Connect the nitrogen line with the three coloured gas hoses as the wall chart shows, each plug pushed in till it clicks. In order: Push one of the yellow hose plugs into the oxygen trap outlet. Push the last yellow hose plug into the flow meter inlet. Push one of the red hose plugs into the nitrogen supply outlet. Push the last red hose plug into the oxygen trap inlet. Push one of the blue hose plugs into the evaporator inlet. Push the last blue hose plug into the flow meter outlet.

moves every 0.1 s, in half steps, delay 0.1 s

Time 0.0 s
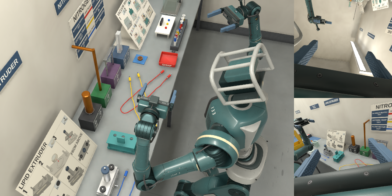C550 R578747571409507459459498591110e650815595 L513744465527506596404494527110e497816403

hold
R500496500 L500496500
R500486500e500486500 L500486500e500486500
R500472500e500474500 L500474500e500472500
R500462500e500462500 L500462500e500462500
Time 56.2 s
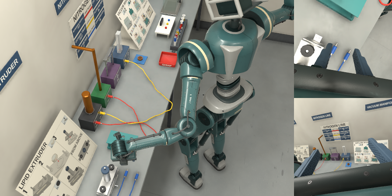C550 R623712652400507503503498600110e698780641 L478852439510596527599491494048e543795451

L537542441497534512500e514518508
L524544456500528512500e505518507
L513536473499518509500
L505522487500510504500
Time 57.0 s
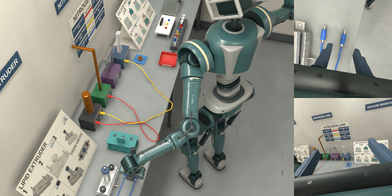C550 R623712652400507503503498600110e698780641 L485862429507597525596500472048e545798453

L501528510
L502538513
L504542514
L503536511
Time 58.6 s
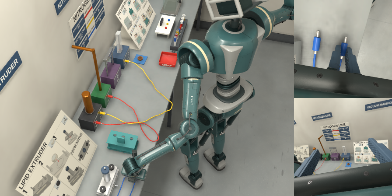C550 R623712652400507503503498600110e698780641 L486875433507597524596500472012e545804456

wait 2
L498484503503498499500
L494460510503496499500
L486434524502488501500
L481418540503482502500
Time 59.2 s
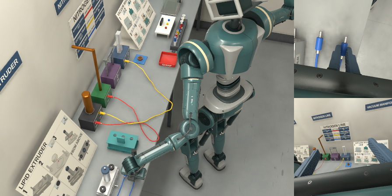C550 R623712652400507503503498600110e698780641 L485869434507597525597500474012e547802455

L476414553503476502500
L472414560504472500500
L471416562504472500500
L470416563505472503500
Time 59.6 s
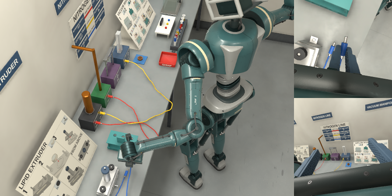C550 R623712652400507503503498600110e698780641 L479850446500596528600502493012e550801454

L472416564505472503500
L471418566504472500500
L471422569504472500500
L472424572504472500500
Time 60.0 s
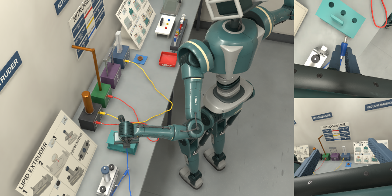C550 R623712652400507503503498600110e698780641 L472829462492595529598503517012e547801454

L477434579505470499500
L481448591505470499500
L488466600505472499500
L495482604505474499500e483498502
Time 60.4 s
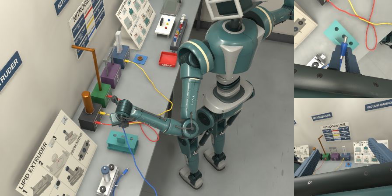C550 R623712652400507503503498600110e698780641 L468818479486595529593502536012e541802456

L500498607505474499500e487494499
L505508607505476499500
L505514607505476499500
L505518607506478497500
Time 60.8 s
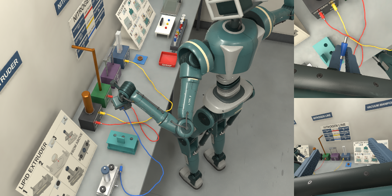C550 R623712652400507503503498600110e698780641 L468818503481594529584500553012e536803457

L506520605506478497500
L507520604505478499500
L507518606504480500500
L505516607504480500500
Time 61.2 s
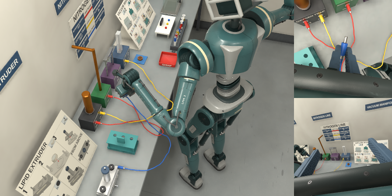C550 R623712652400507503503498600110e698780641 L469822526478593529574497567012e525803461

L503516606505478499500
L503516606504480498500e411482541
L501516598502482497500e409474549
L499516590499482497500e409462549
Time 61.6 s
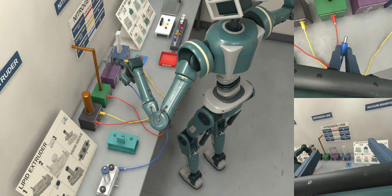C550 R623712652400507503503498600110e698780641 L470826550474593527563495577012e506799469

L496518579499484497500e417458555
L496520567498486496500e433474558
L494522561498486496500e453502565
L490530564496484495500e472540579
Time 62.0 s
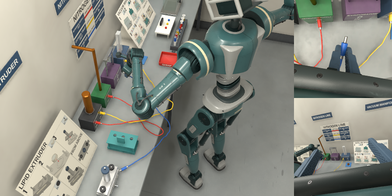C550 R623712652400507503503498600110e698780641 L470830566473594522553496585012e491794483

L493548572494482494500
L494564578494482494500
L495578571494480494500
L497586561494480494500
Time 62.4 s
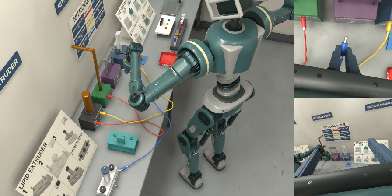C550 R623712652400507503503498600110e698780641 L468842582474596514541497591012e490809504

L498586550496482495500
L498576538496486495500
L498558527498490496500
L500536516499492497500
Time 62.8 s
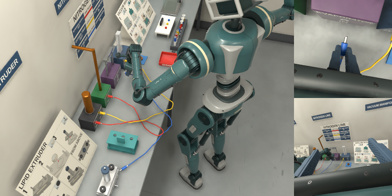C550 R623712652400507503503498600110e698780641 L467859592477597507529500596012e494816516

L500516507
hold
hold
hold
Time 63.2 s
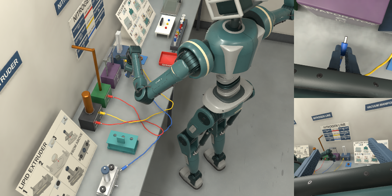C550 R623712652400507503503498600110e698780641 L467862594477597506526500596012e495817517

hold
hold
L499500497
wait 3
L485500494
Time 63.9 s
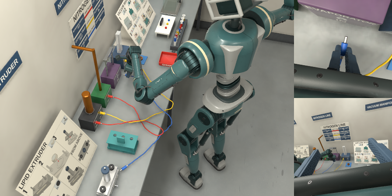C550 R623712652400507503503498600110e698780641 L467862593478597506526500596012e495817517

L471500490
L469500489
L476500490
L482504494
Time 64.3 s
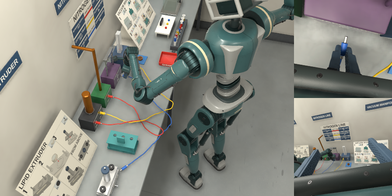C550 R623712652400507503503498600110e698780641 L462862591478597506526500596012e494815515

L487506502
L491506504
L492506502
L491504504
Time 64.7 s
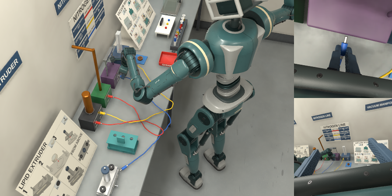C550 R623712652400507503503498600110e698780641 L459864591478597506526500596012e494815516

L491500504
L495500501
hold
L497498501
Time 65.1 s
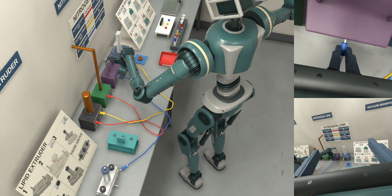C550 R623712652400507503503498600110e698780641 L458864592478597506526500596012e493815517

hold
L495498501
L486498504
L478500506501500503500
L469500510501500505500
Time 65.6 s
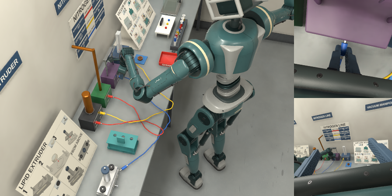C550 R624712652400507503503498600110e698780641 L457864592479598506527500596012e493815518

L463500511502500508500
L462500510504498509500
L461500512506498510500
L460500509506500510500
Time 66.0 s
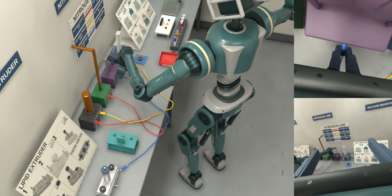C550 R624712651400507503503498600110e698780641 L456864592478597505526501597012e493815519

L464498509504502509500
L478498506503502506500
L486498504502500504500
L495498501503498502500
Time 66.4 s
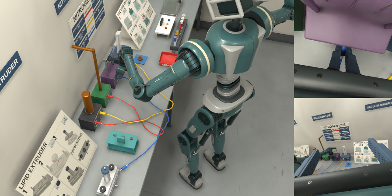C550 R623712652400507503503498600110e698780641 L455864592477597505527501596012e493815519

L503498499502498501500
hold
L503498499500500500500
hold
hold
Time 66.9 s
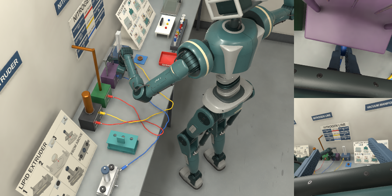C550 R623712652400507503503498600110e698780641 L455864593477597506526500596012e493815518

L503498499500500500514
hold
hold
hold
